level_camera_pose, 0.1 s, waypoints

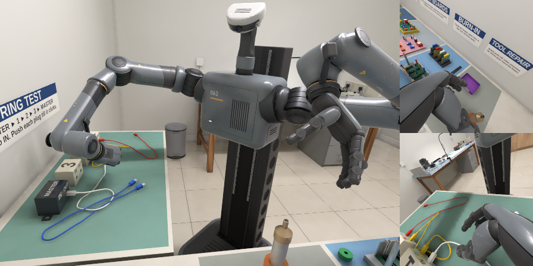R -335 421 792, -52 58 63, 85 29 43, 16, tips 16 24 124, 26 69 125, 6 44 75, -13 41 67. L 229 186 379, -60 62 -51, -80 -40 45, 96, tips 17 13 122, 29 -106 123, 6 -107 125, -18 -107 121. Base. Camera 506, 2 36 93, 100 -5 0
R416605448448558563585529543016t500500500i500500500m500500500r500500500 L557546345440562449420460545096t500500500i500500500m500500500r500500500 B500500500

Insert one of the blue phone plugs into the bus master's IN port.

R420605442464557574593528523016m500501499 B500500501
